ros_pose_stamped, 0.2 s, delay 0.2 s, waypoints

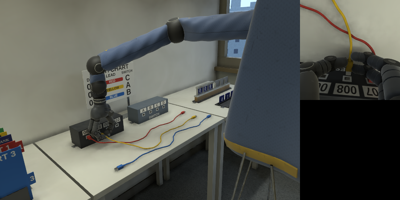R 808 169 45, 1 1 -100, -8 100 1, 6, tips 0 -16 158, 15 11 159, -15 14 160. Base. Camera -127 712 565, 69 -65 -31, -69 -72 -5
pose: {position: {x: 0.8085, y: 0.1692, z: 0.0446}, orientation: {x: -0.039, y: 0.999, z: 0.007, w: 0.007}}
gripper: {position: 0.0061}
thumb: {thumb_x: 0.0000, thumb_y: -0.0162, thumb_z: 0.1580}
index: {index_x: 0.0152, index_y: 0.0105, index_z: 0.1592}
middle: {middle_x: -0.0152, middle_y: 0.0141, middle_z: 0.1595}
base: {forward: 0.0000, left: 0.0000, turn_left: 0.000}

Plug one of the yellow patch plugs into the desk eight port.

pose: {position: {x: 0.8156, y: 0.1693, z: 0.0454}, orientation: {x: -0.033, y: 0.999, z: 0.017, w: 0.003}}
gripper: {position: 0.0000}
thumb: {thumb_x: 0.0000, thumb_y: 0.0050, thumb_z: 0.1435}
index: {index_x: 0.0152, index_y: -0.0063, index_z: 0.1485}
middle: {middle_x: -0.0152, middle_y: -0.0042, middle_z: 0.1492}
base: {forward: -0.0001, left: 0.0006, turn_left: 0.000}
